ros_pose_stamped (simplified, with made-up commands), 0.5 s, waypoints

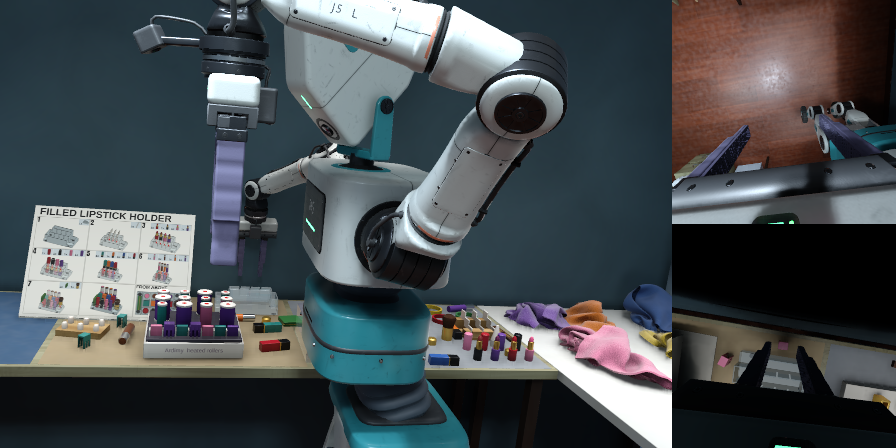R 185 -813 875, 1 -17 -99, -100 -4 0, 47. L 307 398 1241, 0 0 -100, 0 -100 0, 128. Base. Camera 328 1078 1390, -20 -96 -18, -98 18 9
right_pose: {position: {x: 0.1850, y: -0.8126, z: 0.8746}, orientation: {x: 0.718, y: -0.691, z: 0.062, w: 0.057}}
right_gripper: {position: 0.0471}
left_pose: {position: {x: 0.3075, y: 0.3978, z: 1.2407}, orientation: {x: 1.000, y: 0.001, z: -0.001, w: 0.001}}
left_gripper: {position: 0.1280}
base: {forward: 0.0000, left: 0.0000, turn_left: 0.000}

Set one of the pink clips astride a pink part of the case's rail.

right_pose: {position: {x: 0.1838, y: -0.8128, z: 0.8749}, orientation: {x: 0.719, y: -0.690, z: 0.063, w: 0.056}}
left_pose: {position: {x: 0.3058, y: 0.3976, z: 1.2415}, orientation: {x: 1.000, y: 0.001, z: 0.001, w: 0.000}}
base: {forward: -0.0025, left: 0.0000, turn_left: -0.001}
